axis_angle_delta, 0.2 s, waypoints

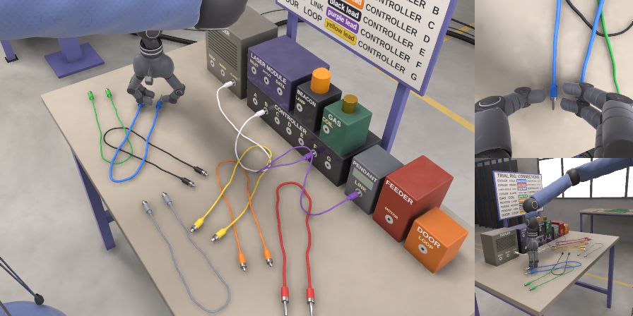R 757 -24 28, 4 9 -99, -59 81 5, 24, tips 0 -24 158, 15 22 160, -15 22 160. Base. Camera 93 -925 874, 53 47 -70, 66 -75 0

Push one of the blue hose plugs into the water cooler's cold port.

position: 0.0 0.0 -0.5; rotation: 0.06 0.06 1.00 1.0; gripper: 2.4; thumb: 0.0 0.1 0.0; index: 0.0 0.0 0.0; middle: 0.0 0.0 0.1
base: 0.0 0.0 0.0
